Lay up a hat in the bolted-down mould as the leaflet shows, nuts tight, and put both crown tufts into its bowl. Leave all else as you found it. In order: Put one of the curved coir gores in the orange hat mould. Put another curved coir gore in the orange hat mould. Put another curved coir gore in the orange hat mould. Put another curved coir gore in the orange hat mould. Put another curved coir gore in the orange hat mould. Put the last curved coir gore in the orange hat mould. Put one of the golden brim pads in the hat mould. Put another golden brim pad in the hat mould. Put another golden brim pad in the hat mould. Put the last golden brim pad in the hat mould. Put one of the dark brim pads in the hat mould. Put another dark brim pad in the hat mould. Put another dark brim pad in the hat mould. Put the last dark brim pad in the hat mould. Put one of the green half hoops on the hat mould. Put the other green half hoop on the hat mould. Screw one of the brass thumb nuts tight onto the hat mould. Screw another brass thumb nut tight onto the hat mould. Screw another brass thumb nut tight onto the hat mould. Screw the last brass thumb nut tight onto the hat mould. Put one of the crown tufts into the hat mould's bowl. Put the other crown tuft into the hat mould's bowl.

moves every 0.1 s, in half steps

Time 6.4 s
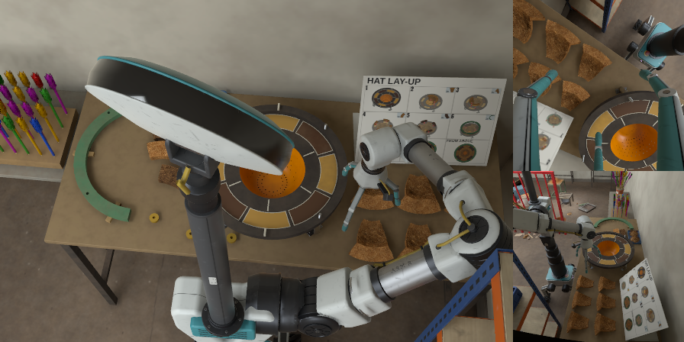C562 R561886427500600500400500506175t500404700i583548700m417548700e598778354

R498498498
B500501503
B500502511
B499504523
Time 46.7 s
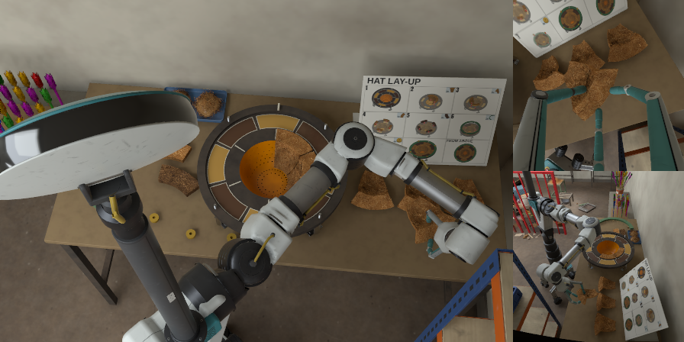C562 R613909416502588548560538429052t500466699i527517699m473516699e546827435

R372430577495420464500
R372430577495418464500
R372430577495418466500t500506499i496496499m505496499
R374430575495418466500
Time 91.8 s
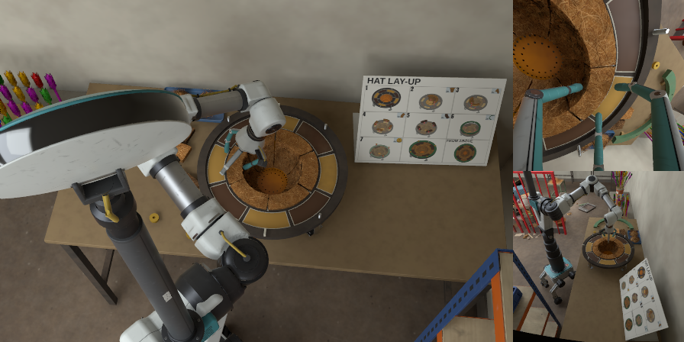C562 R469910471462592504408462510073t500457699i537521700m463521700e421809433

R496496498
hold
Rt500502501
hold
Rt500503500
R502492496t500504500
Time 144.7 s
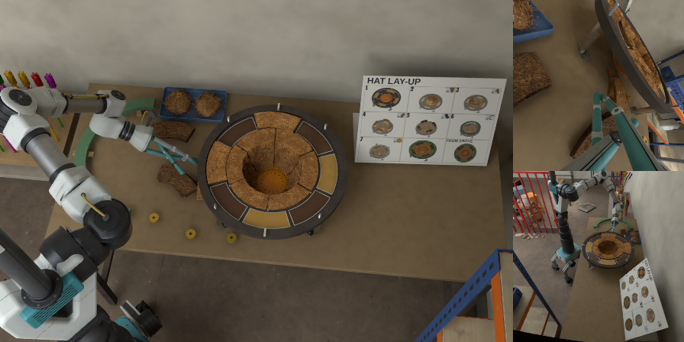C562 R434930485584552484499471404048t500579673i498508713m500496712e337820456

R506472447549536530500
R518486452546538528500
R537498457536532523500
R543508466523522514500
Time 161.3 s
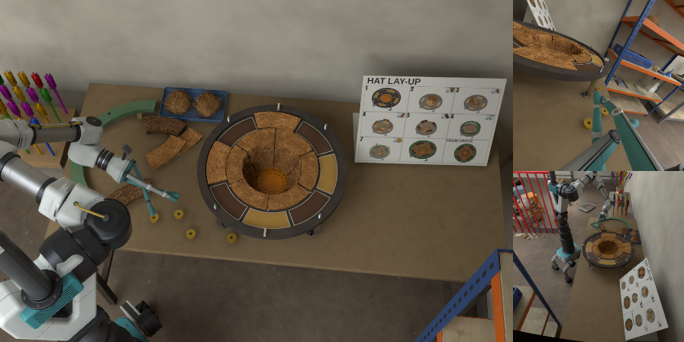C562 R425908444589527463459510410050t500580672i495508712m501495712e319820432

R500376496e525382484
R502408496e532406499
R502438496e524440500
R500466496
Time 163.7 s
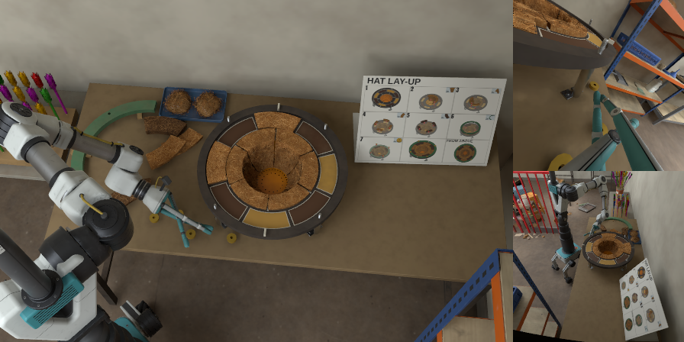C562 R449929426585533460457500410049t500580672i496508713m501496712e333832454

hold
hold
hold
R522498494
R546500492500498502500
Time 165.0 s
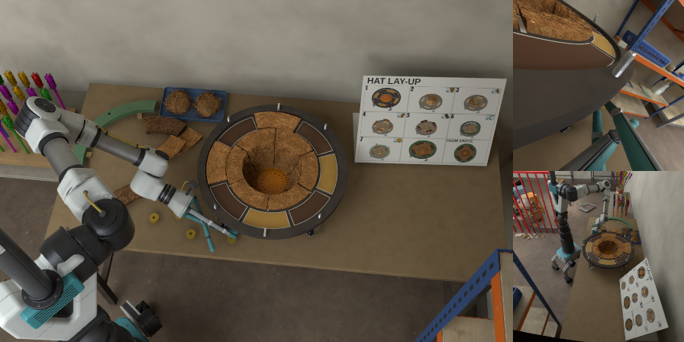C562 R468933424585536461459499409049t500580672i497508713m501496712e345840464

R498508496
R494502498502502502500
R484500497502504502500i497497499
R469500494502506500500i496497499
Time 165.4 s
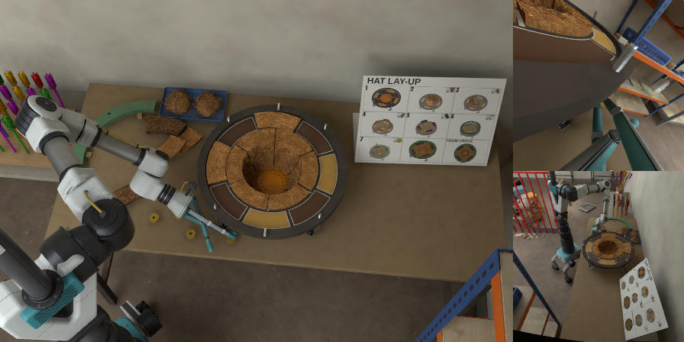C562 R466933424584538460457500409048t500580672i500507713m502495712e345839464

R457500493500506500500i495496498
R449500492500508500500i494496498
R447498492500510502500i493496498m498504501
R445498492500510502500i492496498
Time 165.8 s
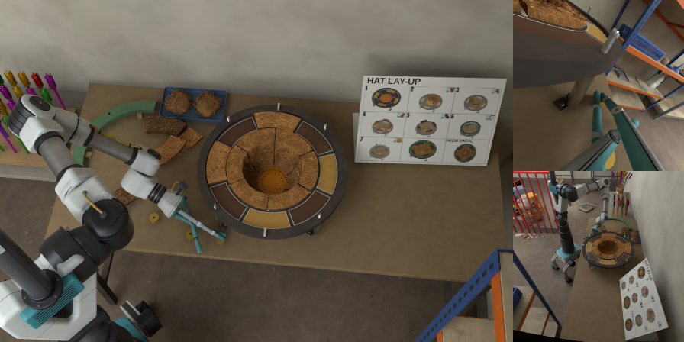C562 R458933422582538457453499412048t500580672i499507713m502495712e342835462

R445498492500510500500i491496498
R445500492500510500500i491495498e494476495
R447500494500510500500
R451498494500510500500i490495497
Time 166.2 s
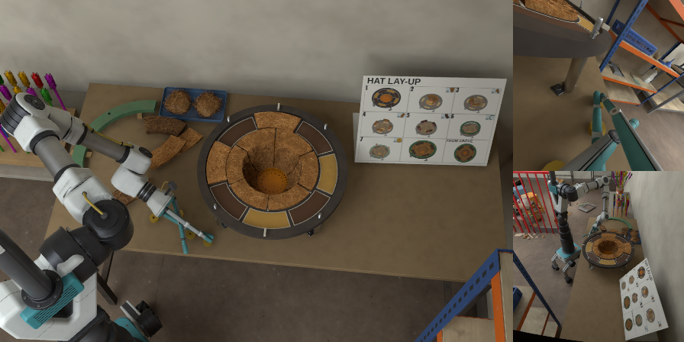C562 R449933421579538452448499414048t500580672i499507713m502495712e340831460

R464492497500506498500i491496497
R480482496498504496500i491495497
R492468497498502496500i490495497
R498452498498502496500i497497499
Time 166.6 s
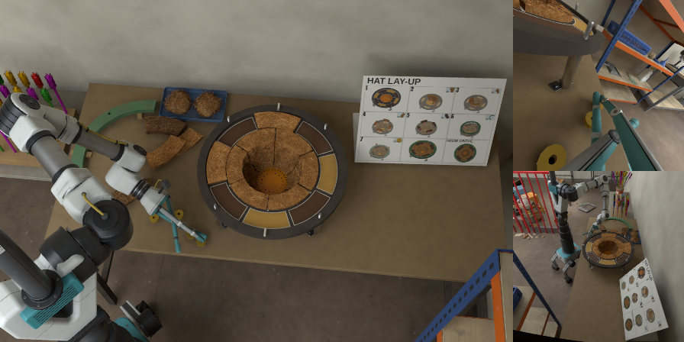C562 R445930421579536450447499415050t500580672i494507712m499495712e338828458

R500422498i501498500m501504500
R500396498
R500372496e499384466
R502362496i500497500e502376456
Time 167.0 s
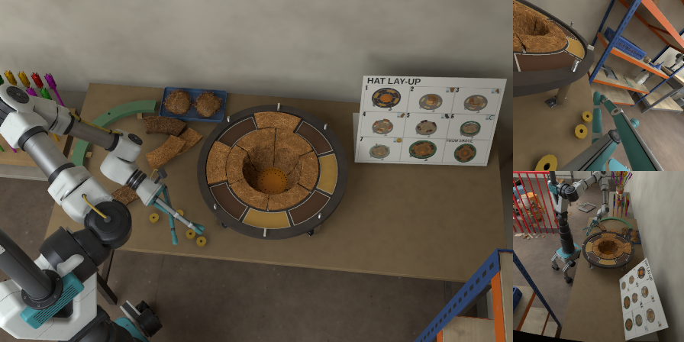C562 R445912421579535450446499416049t500580672i496508712m500496712e337814454

R502368496i500497500m500503501e504384450
R502384496e502402448
R502414496
R500442496
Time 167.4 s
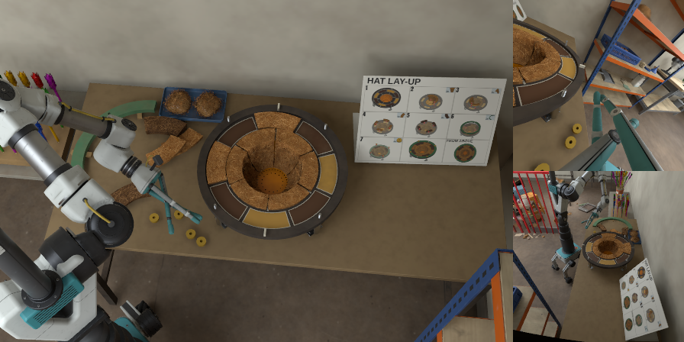C562 R445894421579536450446500416049t500580672i497508713m500496712e338795445

R500470498
R500486498
hold
hold
hold
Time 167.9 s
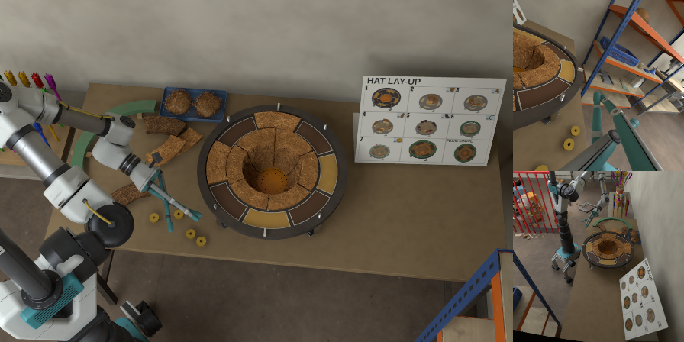C562 R445892421579535449446499416049t500580672i497508713m500496712e337792443

Rt500492507i504499500m495505501
Rt500455529i526510502m474518502
Rt500409540i554525499m445535499
Rt500374526i566531492m437539492
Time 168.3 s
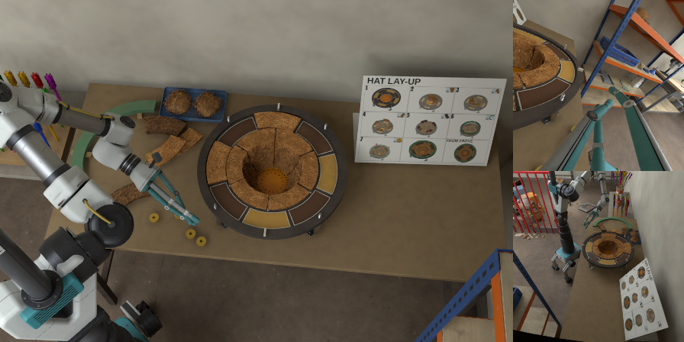C562 R445892421579535449446499416051t500508710i535525714m461522714e337792443

Rt500380499i555526487m448531487
Rt500428488i537518487m467520487
Rt500466489
Rt500487495
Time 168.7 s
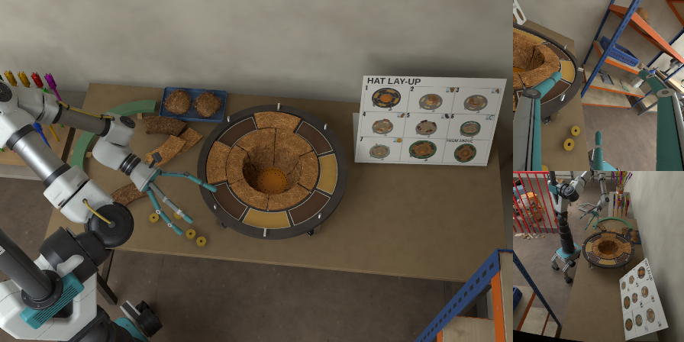C562 R445892421579535449446499416175t500409701i583548700m418548700e337792443

Ri502501499
B497500503
B488500512
B476501524
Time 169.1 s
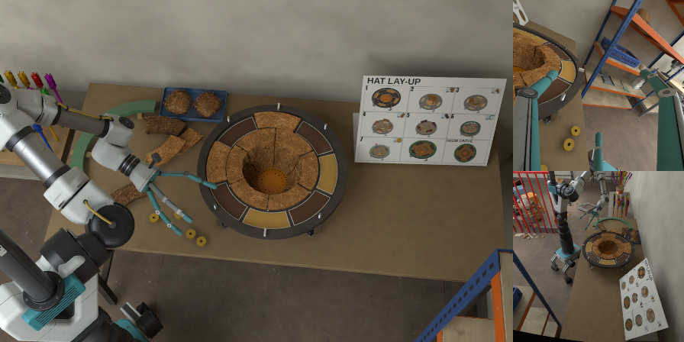C562 R445892421580534451448499414175t500404700i583548700m417548699e337792441

B464500537
B454500547
B445499556
B439499561
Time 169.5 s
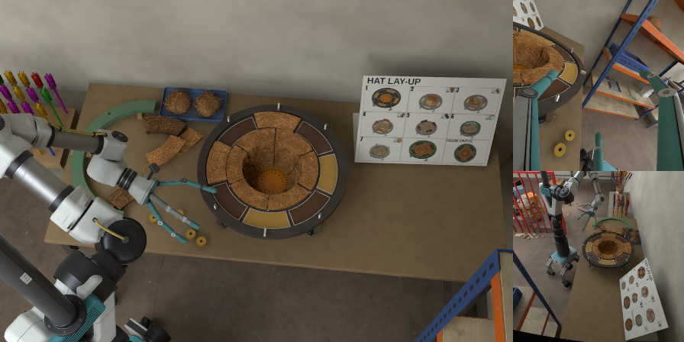C562 R448892415587534464462500408175t500404700i583548700m417548699e338792422

B436498565
B436498565
B438498563
B443499558
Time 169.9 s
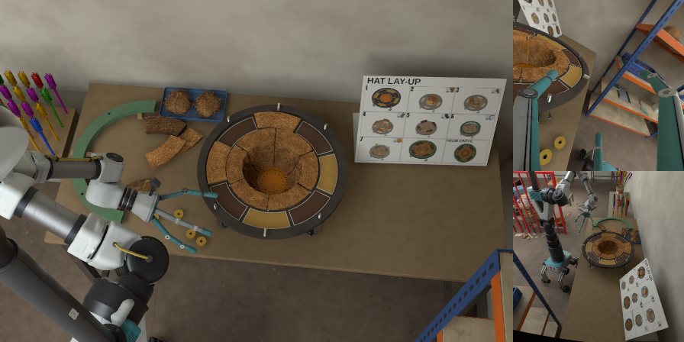C562 R454892410592535481480500402175t500404700i583548700m417548699e345792396

B450499551
B460500542
B471500530
B483500517
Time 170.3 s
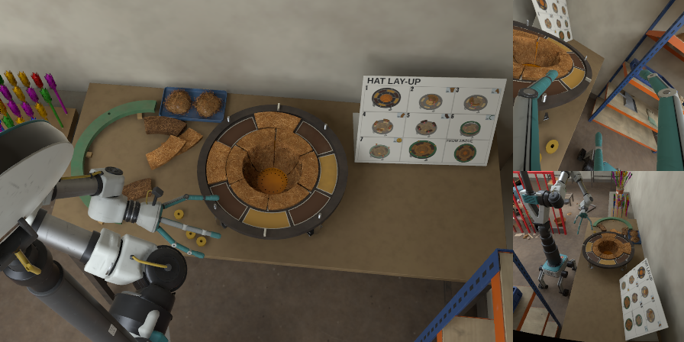C562 R458892408593535492491499400175t500404700i583548700m417548699e351792379

hold
hold
hold
hold
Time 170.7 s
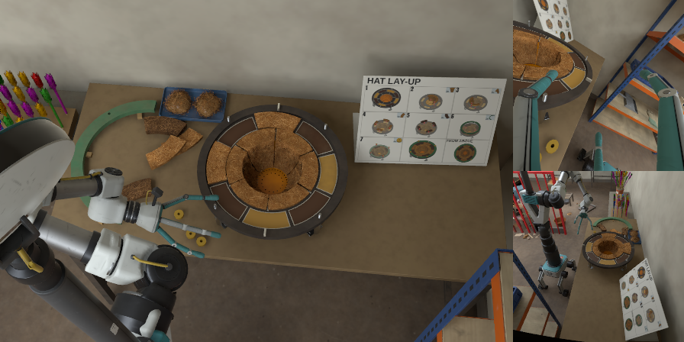C562 R457892408593535492492499400175t500404700i583548700m417548699e352792378

hold
hold
hold
R509488509502496500500t500504500i496498500m504497500
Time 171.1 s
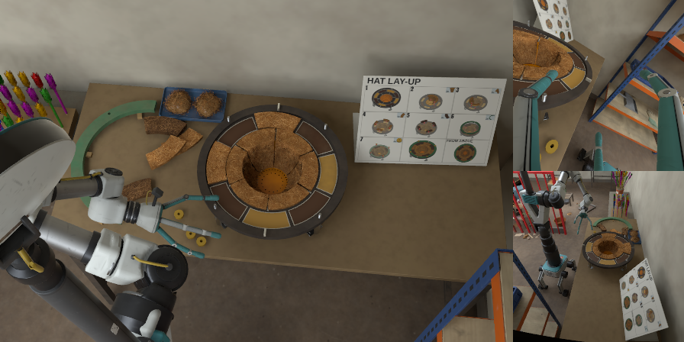C562 R458892408593535492492499400175t500404700i583548700m417548699e352792378

R518478525502492498500t500509500i491495500m509494500
R532464546502486496500t500511500i490494500m511494500
R541454563500482494500t500511500i490494500m510494500
R555444586495472492500t500511500i490494500m511494500
